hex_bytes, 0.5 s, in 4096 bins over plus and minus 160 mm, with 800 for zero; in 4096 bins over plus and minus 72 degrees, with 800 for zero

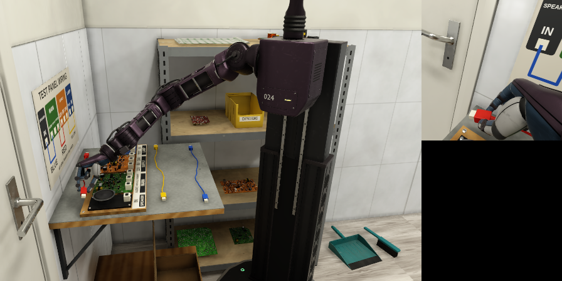R -377 501 847, -13 84 -53, -91 -31 -26, 6, tips 15 25 104, 13 49 106, 6 38 53, -9 35 47, -18 35 43. Base. Camera 1434, 1 37 93, 100 -2 0

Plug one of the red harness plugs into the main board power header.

6FC5F75A37DC6534CEFF1800800800800800800800800800800800800800800800800800800
